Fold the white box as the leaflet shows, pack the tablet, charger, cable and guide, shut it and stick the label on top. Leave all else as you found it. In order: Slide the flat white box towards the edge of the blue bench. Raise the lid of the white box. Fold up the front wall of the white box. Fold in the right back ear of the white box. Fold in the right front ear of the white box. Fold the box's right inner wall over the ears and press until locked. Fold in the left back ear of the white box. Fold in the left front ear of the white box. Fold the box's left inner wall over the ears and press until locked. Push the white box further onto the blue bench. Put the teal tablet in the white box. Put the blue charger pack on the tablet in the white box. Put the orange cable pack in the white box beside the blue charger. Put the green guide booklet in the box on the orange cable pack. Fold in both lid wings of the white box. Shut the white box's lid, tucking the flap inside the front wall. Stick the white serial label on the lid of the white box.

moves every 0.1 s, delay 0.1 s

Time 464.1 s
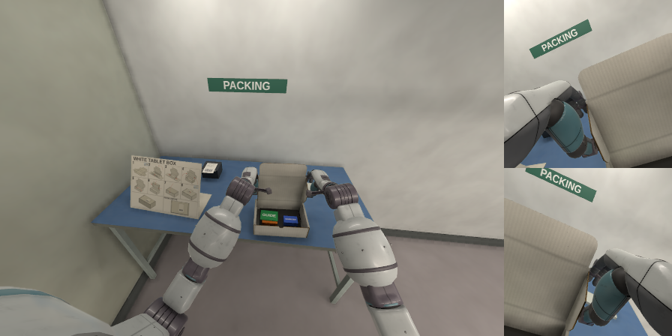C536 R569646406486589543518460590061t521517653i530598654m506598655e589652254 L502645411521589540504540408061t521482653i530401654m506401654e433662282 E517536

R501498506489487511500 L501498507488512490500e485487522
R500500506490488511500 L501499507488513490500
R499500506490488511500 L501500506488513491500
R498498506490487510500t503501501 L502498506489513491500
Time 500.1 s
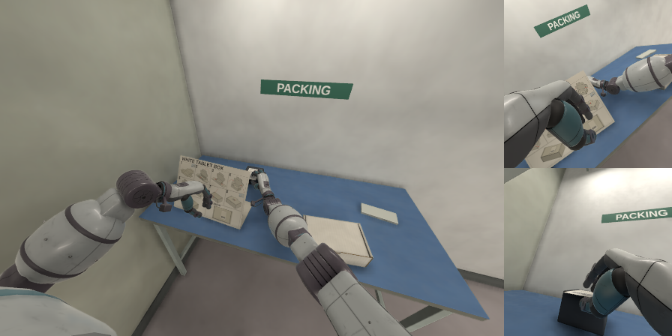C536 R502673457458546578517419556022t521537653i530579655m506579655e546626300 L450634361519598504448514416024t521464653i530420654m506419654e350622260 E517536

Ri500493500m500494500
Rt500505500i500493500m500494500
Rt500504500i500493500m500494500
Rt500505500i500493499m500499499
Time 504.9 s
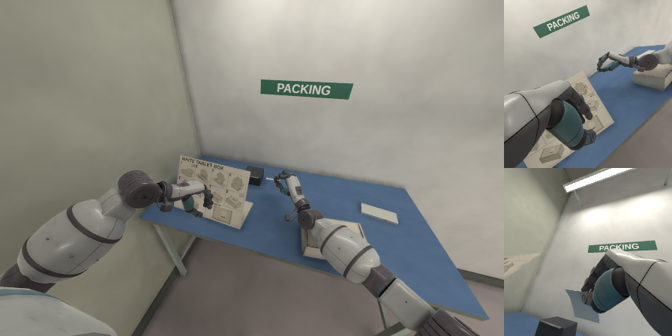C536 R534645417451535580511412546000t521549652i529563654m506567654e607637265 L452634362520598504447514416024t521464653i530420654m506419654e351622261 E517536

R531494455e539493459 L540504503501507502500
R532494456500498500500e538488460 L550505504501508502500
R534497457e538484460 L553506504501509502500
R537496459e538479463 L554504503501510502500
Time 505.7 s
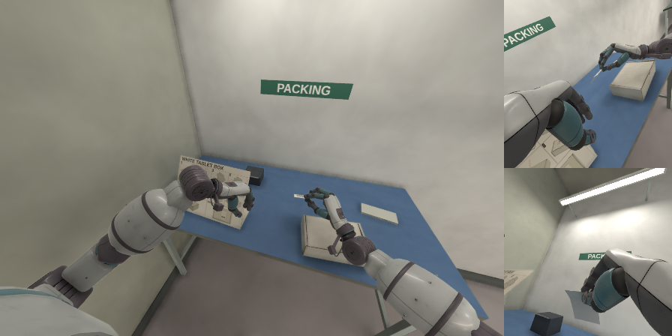C536 R564641381450535579510412546000t522548652i530563654m506567654e637626229 L492638364514599502427512432024t521464653i530420654m506419654e374633290 E517536

R541501463 L554505503502510502500
R541500463 L553504504502510501500
R539503465 L553506503501509501500
R536503469501499500500i499489495 L553505503501509501500e548508522
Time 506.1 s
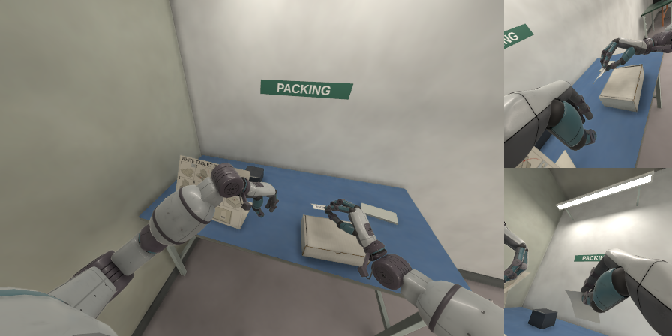C536 R581642364450536579510412546000t522548652i530563654m506567654e648613214 L515641365512599502418511444024t521464653i530420654m506419654e393638303 E517536

R531506476 L553505503501509502500
R526510483501500500500 L553506503501509502500
R522512488502500500500 L553505503501510501500
R519511491t501508498i500492497m500498500 L553505503501510501500
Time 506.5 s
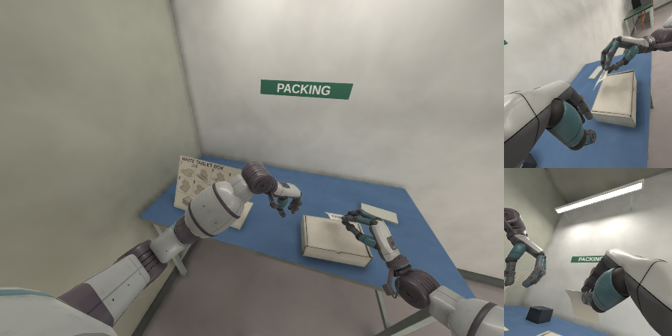C536 R594645354449534579510411545000t521548652i529563654m506567654e654604205 L538643366508600501411508456024t521464653i530420654m506419654e414640312 E517536

R514513493 L552506505502510501500
R509515493i500492496 L550509508501511501500
R504517494499500500500e500501501 L547513513500513502500
R501516495498500500500 L543516518500514502500
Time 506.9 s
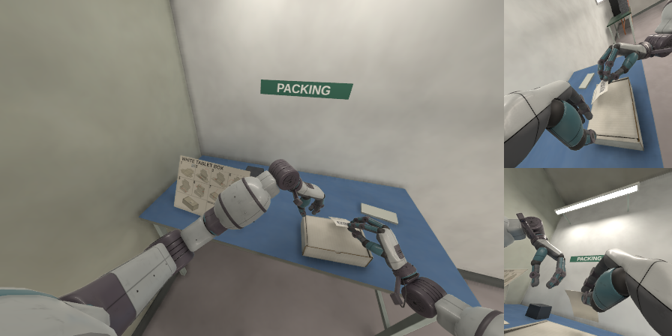C536 R599650351449533579510411544000t521548653i530563654m505568655e654603204 L560647369506600501404506471024t521464653i530420654m506419654e434637320 E517536

R499516494497500500500 L534515519501512501500
R498515492496500500500 L524512515501509501500
R498514491494500501500 L512507508500506500500
R498514491492500502500 L504502503
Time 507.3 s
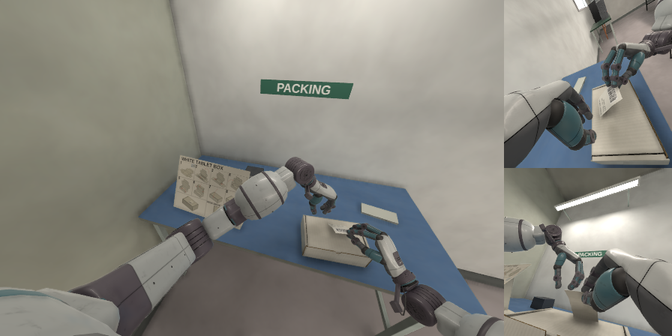C536 R598657348449537578510413548000t522548653i530563654m505568655e653604203 L573652375503600500401503488024t521464653i530420654m506419654e449632326 E517536

R498514492491500502500
R498514494490500501500
R499513497491500501500
R500511499493500501500
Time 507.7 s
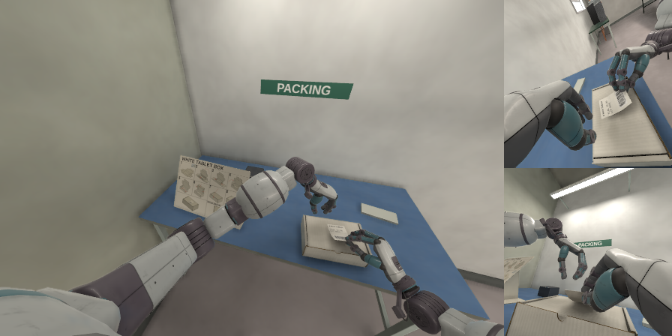C536 R598664345448546572512420559000t522548653i530563654m505568655e654602201 L574652375504600500401504489024t521464653i530420654m506419654e450631327 E517536

R500508500495500501500
R500505500
R500503500499500500500
hold
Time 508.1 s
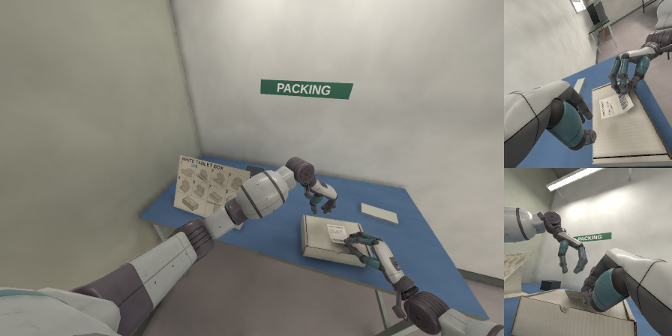C536 R598667344447549569513424564000t522548653i530563654m505568655e654602201 L574652375504600500401504489024t521464653i530420654m506419654e450631327 E517536

R500500500
hold
hold
hold
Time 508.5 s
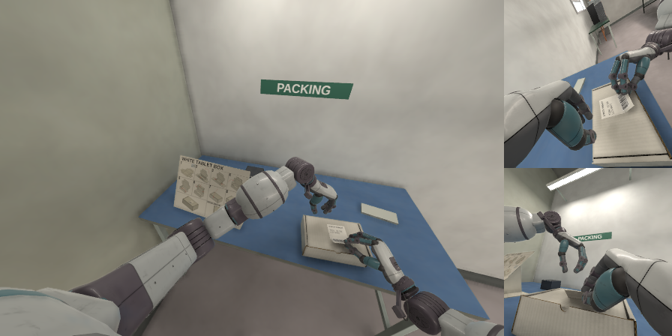C536 R598667344447549569513424564000t522548653i530563654m505568655e654602201 L574652375504600500401504489024t521464653i530420654m506419654e450631327 E517536

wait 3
R500498500
R500496501
R501495503
R502495504500501500500
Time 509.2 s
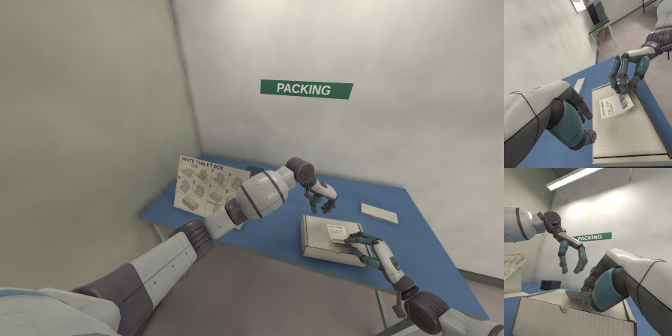C536 R598666344447549569513424564000t522548653i530563654m505568655e655602201 L574652375504600500401504489024t521464653i530420654m506419654e450631327 E517536

R502497505500502500500
R503500505500503500500t501509497i499490496m501497498 L500500500
R503503504t501511496i499489495
R502505503t501512496i499488495m500497498
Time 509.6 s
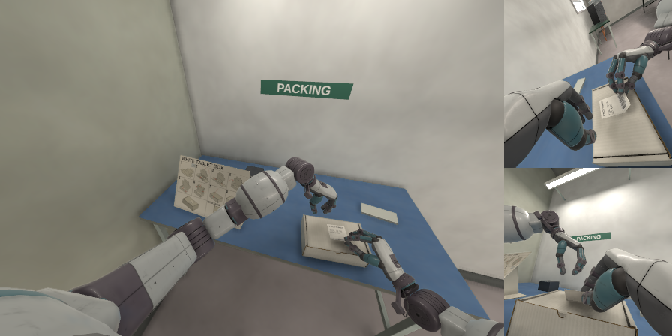C536 R599665346449550570515425564000t522548653i530563654m506567655e654602201 L574652375504600500401504489024t521464653i530420654m506419654e450631327 E517536

R500506501t502508498i500492497m500498499
hold
R499501500
Rt501509497
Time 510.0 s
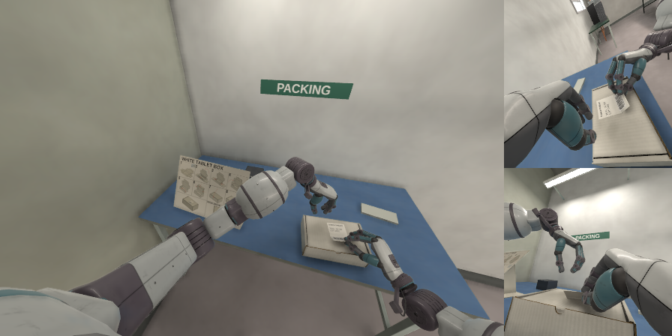C536 R599667347449550571515424564000t522548653i530563654m506567654e654603201 L574652375504600500401504489024t521464653i530420654m506419654e450631327 E517536

hold
hold
hold
R499500500500501500500 L507503498500502500500
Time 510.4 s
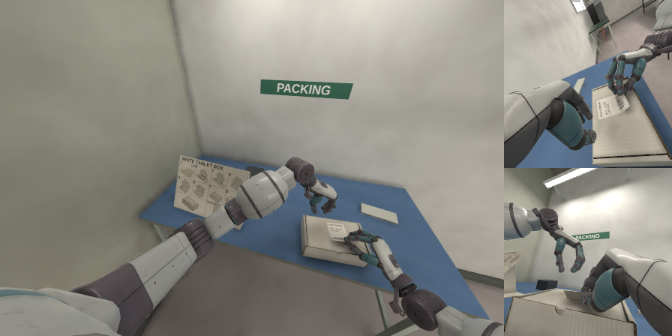C536 R599667347450549571515424564000t522548653i530563654m506568654e654604202 L574652375504600500401504489024t521464653i530420654m506419654e450631327 E517536

L516506497500504500500
R498501500500502500500i499491496 L528511495500506500500
R498500500500503500500t502511497i499490496m500497499 L535515493500508500500
R498500500t502513495i500489495m500496498 L535518490501508500500
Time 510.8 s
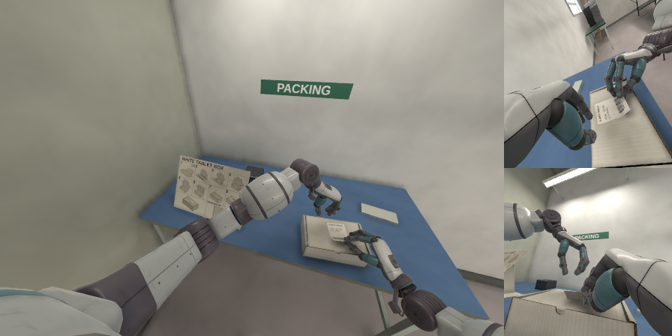C536 R599667347451550572516424563000t521548653i530563654m506568654e653604201 L580655374504600500400504494024t521464653i530420654m506419654e456630327 E517536

R498500501500502500500t503514495i500489495 L529517488501505500500
Rt503515495i500488495m500495498 L520516487
R498500500t502513496i499489496m500496499 L513514487500501500500
Rt502514495i499488495 L506512489
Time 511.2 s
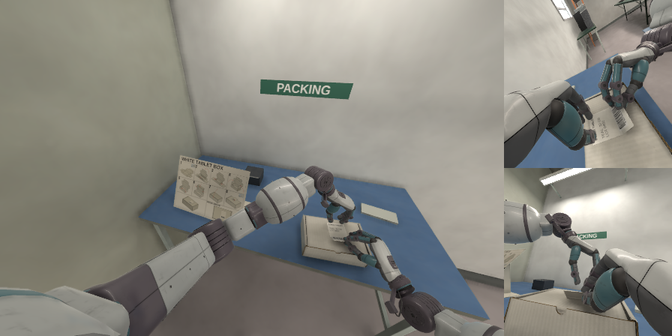C536 R598667347453550573518425563000t521548653i530562653m506567654e652605200 L593663369503600500400503502024t521464653i530420654m506419654e466630325 E517536

Rt502515495 L502511492
L499511494
Rt503515495 L499508496
L499505498
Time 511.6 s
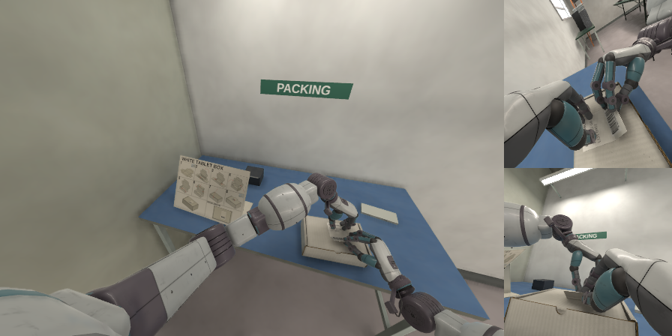C536 R599667347453550573518425563000t521547653i530561654m506567655e653605200 L594668365503600500400503503024t521464653i530420654m506419654e467633323 E517536

L499504498
hold
Lt501501500
Lt502501500
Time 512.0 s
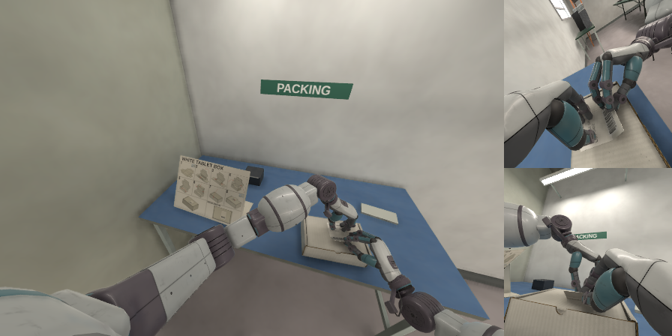C536 R599667347453550573518425563000t521547653i530561654m506567655e653606200 L594668365503600500400503503023t520464653i530420654m506419654e467633322 E517536

hold
hold
Rt501508498i499494498m500498499 Lt503501501
R499498501t501500500i500499500m500499500 L500504500
R499497502t500499500i500501500m500501500 Lt503502501
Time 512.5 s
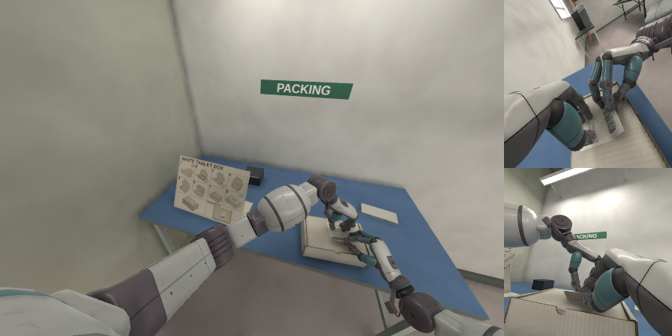C536 R599667347453550573518425563000t521547653i530562654m505567655e653605200 L594669365503600500400503503023t520464653i530420654m506419654e467633322 E517536

R499497503 L500505500
R499497503t501499500i500501500m500502500 Lt503502500
R500496502i500501500m500502500
R501496502t502494500i500506500m500505500 Lt504502501
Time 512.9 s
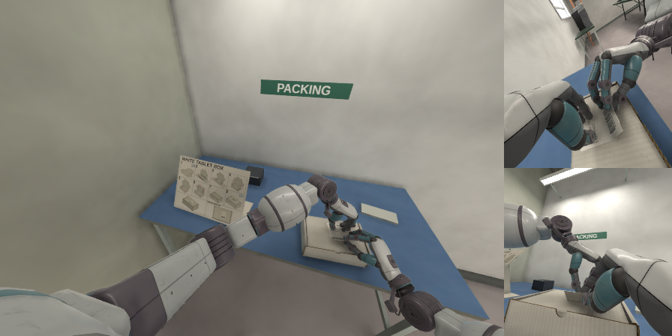C536 R599666348453550573518425563000t520546653i530563654m505568655e653605200 L595668365503600500400503503024t521464653i530420654m506419654e467633322 E517536

R501496502t502490500i500513501m500509500 L499505499
R501496502t503486500i500515501m500511500 Lt502499500i500501500m500501500
R500496502t503495500i500504500m500501500 Lt501501500i500499500m501500500
R500496500t504496500i500502500m501500500e502495502
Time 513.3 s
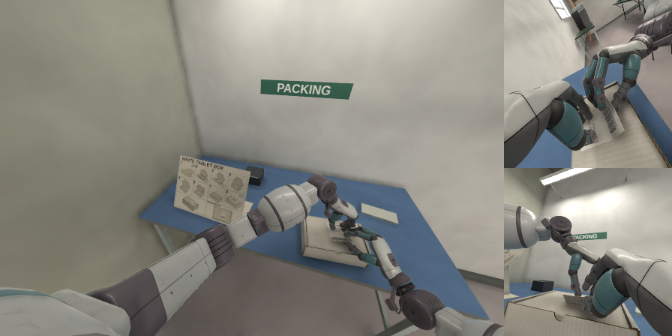C536 R599665348453550573518425563020t519536653i530575655m505577655e653605200 L594668365503600500400503503023t521464653i530420654m506420654e467633322 E517536

R500496498t504496500i500504500m500502500 Lt502502501i500499500
R499496496t505492500i500509500m500508500
R499497493t505493500i500508500m500508500 Lm499500500
R499497493t507495500
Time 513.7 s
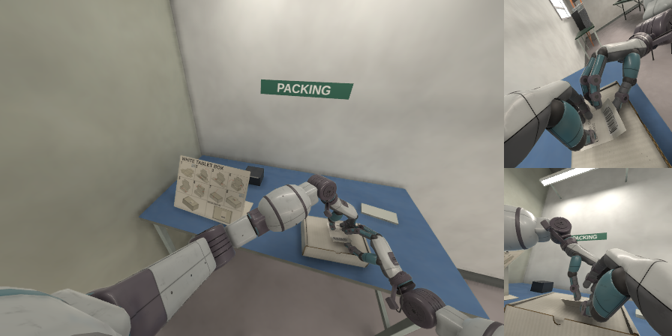C536 R599664348453550573518424563032t518528653i530580655m506581655e654604200 L595669365503600500400503503024t521464653i530419654m506420654e467633322 E517536

R499498494 Lt501502501
Rt508500500
Rt508501500 Lt500502501
Rt508502500 Lt499502501
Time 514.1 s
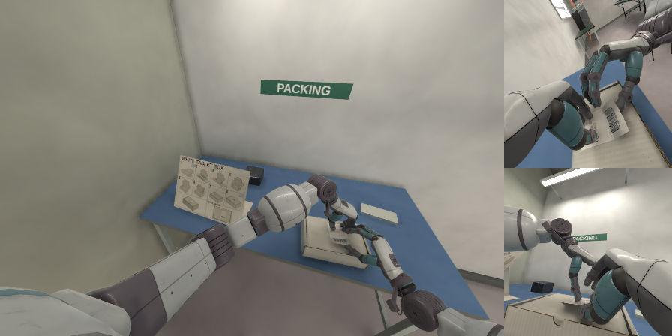C536 R599664347453549574518424562041t519524653i530585655m506586655e654603200 L595669365503600500400503503024t523464653i530419654m505420654e467633322 E517536

Rt507503500
R499499497t507503500 Lt499503500
R499498496t506503500 Lt499503500
R500496494
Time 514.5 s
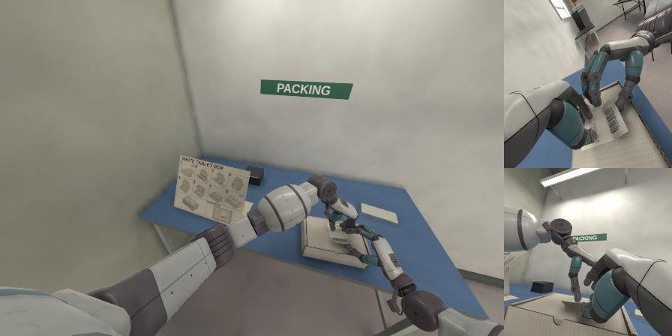C536 R599663347453549573518424562038t521526653i530585655m506586655e654603199 L595669365503600500400503503024t522464654i530419654m505420654e467633322 E517536

R502495489t497502500 L499504500t498503500
R503495484t495498500i500504500m500503500 L500501500t499503501
R509492480498500500500t495494500i500507500m500507500 L500496497t499503501
R517489478497501498500t498491500i500510500m500510500 L500492493
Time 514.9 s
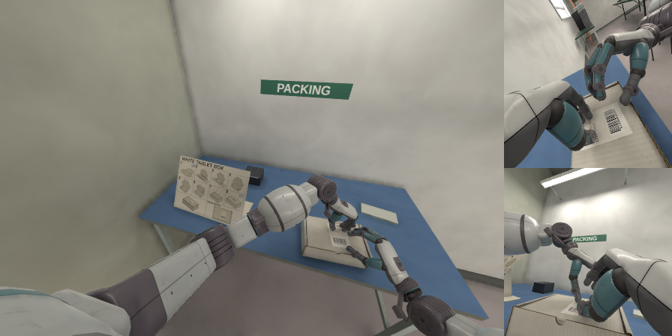C536 R599661342453550573518424563037t524528653i530586655m506586655e655599196 L595669365503600500400503503024t521464653i530419654m505420654e467633322 E517536

R527482478495503497500t499491500i500510500m500510500 L500493487t500499500
R535480479493504496500 L501499482
R540478481492504495500 L501505485t500498499
R541477483492504495500t500499500 L501508491
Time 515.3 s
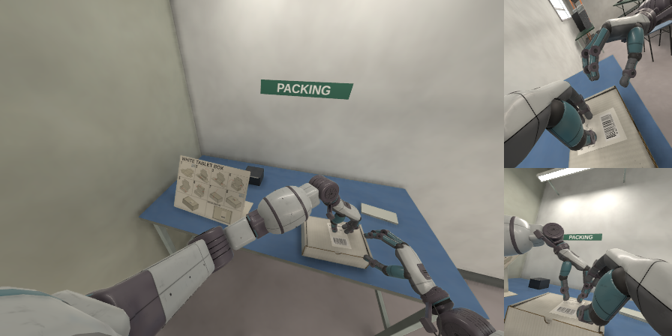C536 R610655333458557571518429568059t521518653i530597655m506598655e660584187 L595666360503600500400503503026t521466654i530419654m505420654e466635321 E517536

R535480486492504496500 L500509497
R527486489494503496500 L500508499
R515492493 L500501500
R507497497499501499500 L500496498
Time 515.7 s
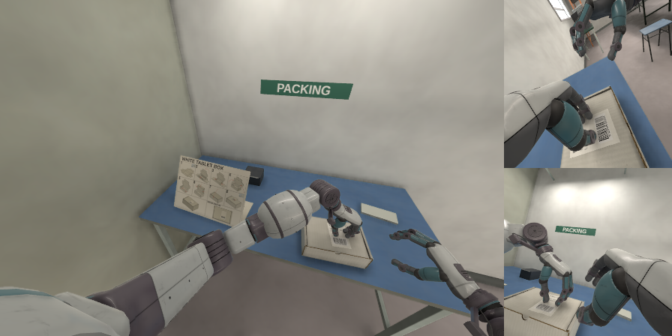C536 R625646326466567566517435574061t521517653i530598655m506599655e662565180 L595669357503600500400503503024t521464653i530419654m505420654e466636320 E517536

L499492494
L497491488
L496496482
L496502481
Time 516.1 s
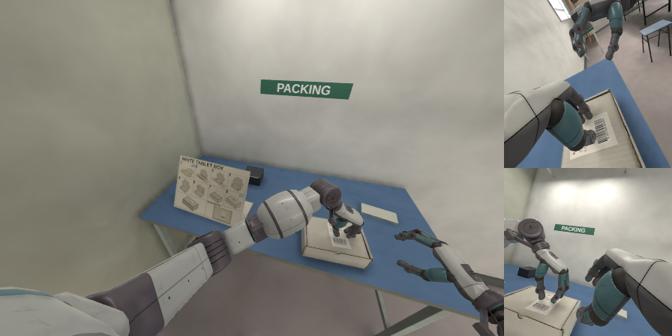C536 R627645325467567566518436574061t521517653i530598655m506599655e662563179 L594666354503600500400503503024t521464653i530419654m505420654e464637319 E517536

L497507486
L498511493
L499510498
hold
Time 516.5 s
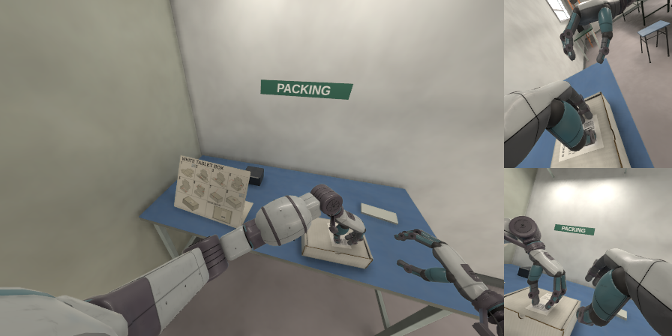C536 R627645325467567566517435574061t521517653i530598655m506599655e662563180 L593668349503600500400503503024t521464653i530419654m505420654e462640317 E517536

L499498500
L496492501
L488483505
R500500500 L479477508
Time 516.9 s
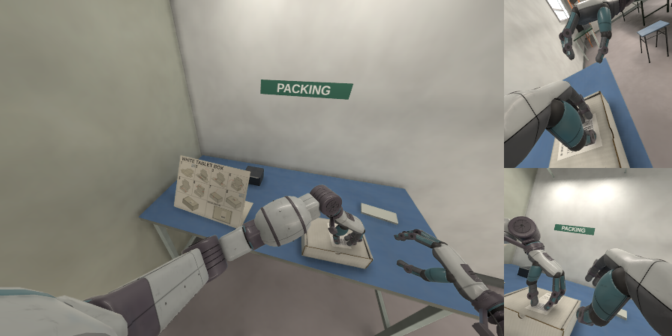C536 R627646325467567566517435574061t521517653i530598655m506599655e662563179 L592668349503600500400503503024t521464653i530419654m505420654e461640317 E517536

L469476511
L463476512
L468481511
L478486508
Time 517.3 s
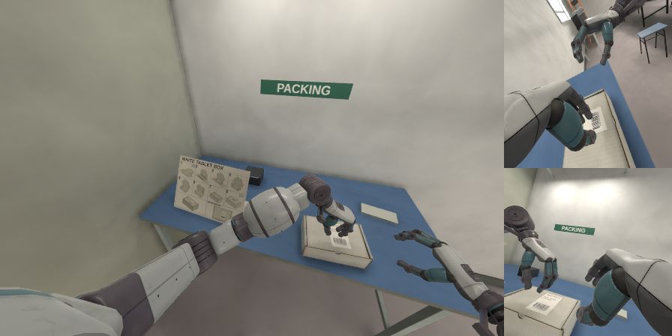C536 R627646325467567566517435574061t521517653i530598655m506599655e662563179 L580657353503600500400503503024t521464653i530419654m505420654e452637321 E517536

L489494503
L497498501
L501500500500500500500
hold
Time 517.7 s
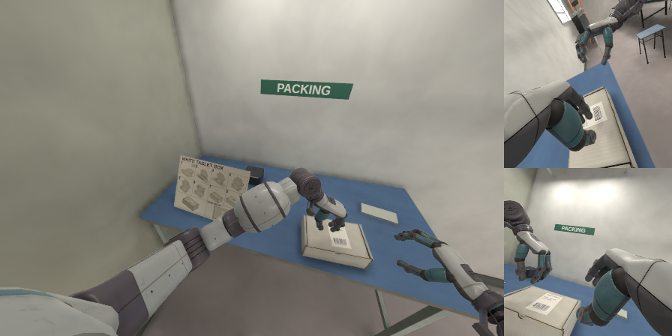C536 R627646325467567566517435574061t521517653i530598655m506599655e662563179 L574654355503600500400503503024t521464653i530419654m505420654e447636322 E517536

L499500500t500503500i500497500m500497500
L496499500500499500500t500506500i500494500m500494500
L492498499500497500500t500509500i500491500m500491500
L486496499500494499500t500511500i500490500m500489500
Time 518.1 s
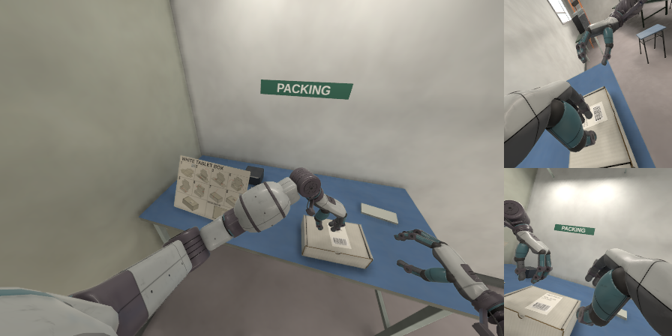C536 R627646325467567566517435574061t521517653i530598655m506599655e662563179 L573653355504600500400504502030t521467653i530416654m505417654e446636322 E517536

L480494498500492499500t500511500i500489500m500489500
L476492498500491499500t500509500i500492500m500492500
L475491498500490499500
L475492499500490499500
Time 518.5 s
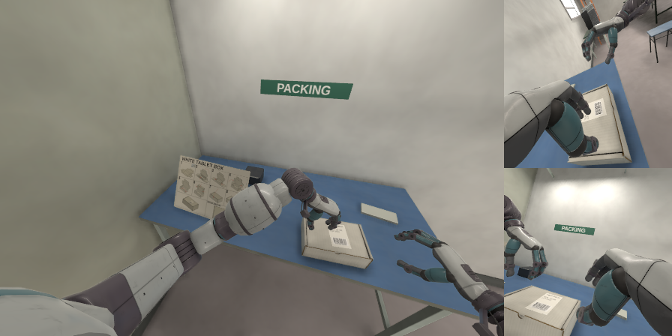C536 R627646325467567566517435574061t521517653i530598655m506599655e662563179 L566651354505600501400505492056t521480653i530404654m505404654e439639320 E517536

L476492498500490499500
L475493498500490499500
L475492498500490499500
L476493498500491499500
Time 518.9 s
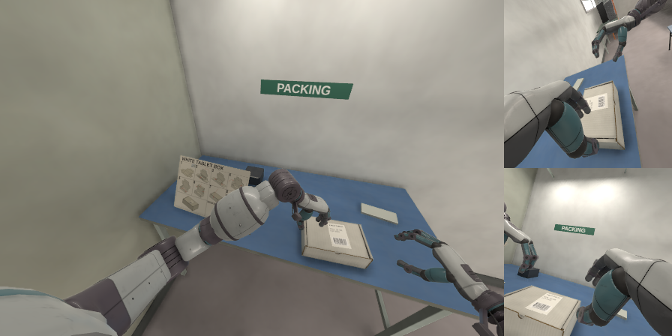C536 R627646325467567566517435574061t521517653i530598655m506599655e662563179 L555647354507600502403507476059t521482653i530402654m505402654e428641316 E517536

L478493499500492499500
L484495499500493500500
L490497499500496500500
L495499500500498500500
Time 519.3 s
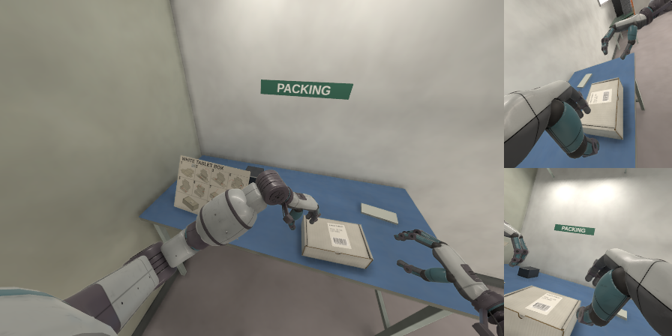C536 R627646325467567566517435574061t521517653i530598655m506599655e662563179 L546644353508600503407509464059t521482653i530402654m505402654e421642312 E517536

hold
hold
hold
hold
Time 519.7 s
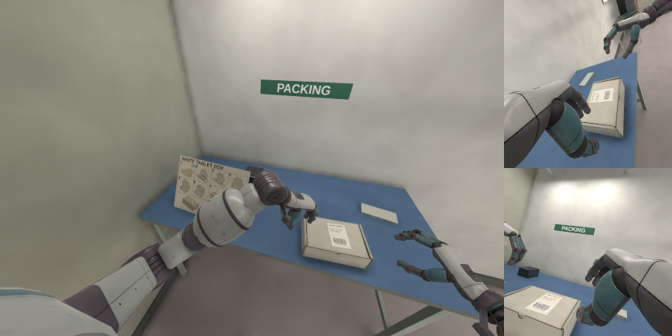C536 R627646325467567566517435574061t521517653i530598655m506599655e662563179 L545644353508600503408509463059t521482653i530402654m505402654e420642312 E517536

hold
hold
hold
hold
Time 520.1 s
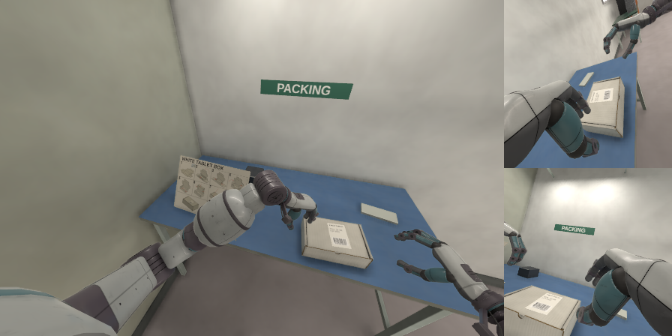C536 R627646325467567566517435574061t521517653i530598655m506599655e662563179 L545644353508600503408509463059t521482653i530402654m505402654e420642312 E517536

hold
hold
hold
hold
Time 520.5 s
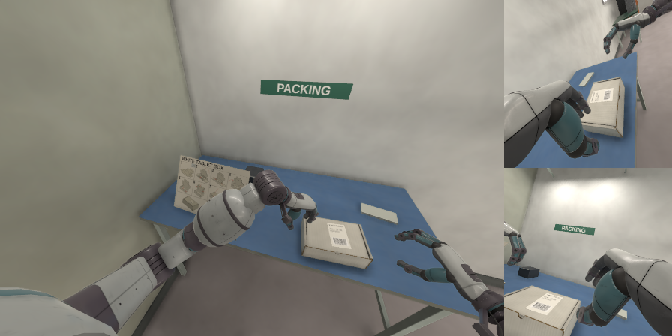C536 R627646325467567566517435574061t521517653i530598655m506599655e662563179 L545644353508600503408509463059t521482653i530402654m505402654e420642312 E517536

done
